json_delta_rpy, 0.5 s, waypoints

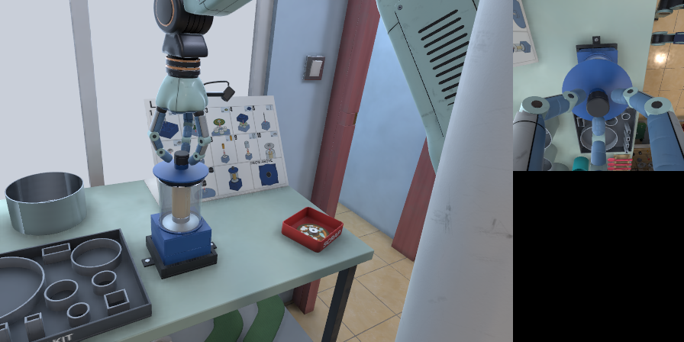R 499 175 244, 0 0 -100, -87 49 0, 37, tips 0 -27 147, 23 14 147, -23 14 147. Camera -107 358 503, 79 -46 -41, -46 -88 10

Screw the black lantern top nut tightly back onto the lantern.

{"arm": {"rotation": {"roll": 0.0, "pitch": 0.0, "yaw": 36.3}, "grip": 0.07, "thumb": {"thumb_x": 0.0, "thumb_y": 7.8, "thumb_z": -0.3}, "index": {"index_x": -8.5, "index_y": -5.1, "index_z": 0.1}, "middle": {"middle_x": 7.2, "middle_y": -4.6, "middle_z": 0.1}}}
